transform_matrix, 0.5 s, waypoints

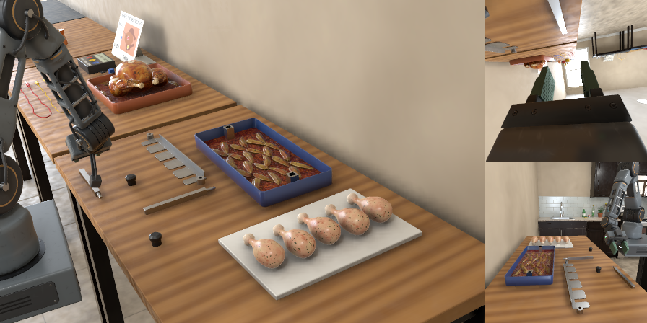R 284 368 120, -9 81 -58, -99 -11 0, 46. Base. Camera 169 -1107 734, 31 85 -44, 92 -38 -10
matrix: 0.063 -0.994 -0.087 0.284 -0.573 -0.108 0.812 0.368 -0.817 -0.002 -0.577 0.120; gripper: 0.046
base: 0.000 0.000 0.000

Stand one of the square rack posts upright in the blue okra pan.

matrix: 0.056 -0.995 -0.081 0.280 -0.566 -0.099 0.818 0.418 -0.822 0.000 -0.569 0.066; gripper: 0.028
